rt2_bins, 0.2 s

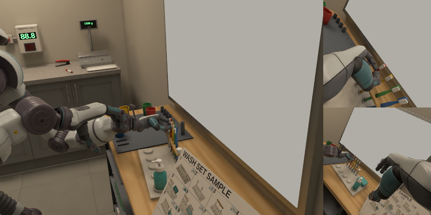R 567 -374 348, 39 25 -89, 76 46 46, 85, tips 21 5 153, 33 111 155, 9 111 154. L 855 59 140, 81 -52 -27, -51 -85 12, 0, tips 24 -46 133, 28 -68 135, 9 -54 81. Base. Camera 613 -1239 762, 14 92 -36, 98 -17 -5

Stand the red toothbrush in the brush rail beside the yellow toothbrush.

0 128 128 128 128 128 128 72 128 128 128 128 128 128 128 128 128 128 128 128 128 128 146 255 128 128 128 128 128 128 128 126 127 128 128 128
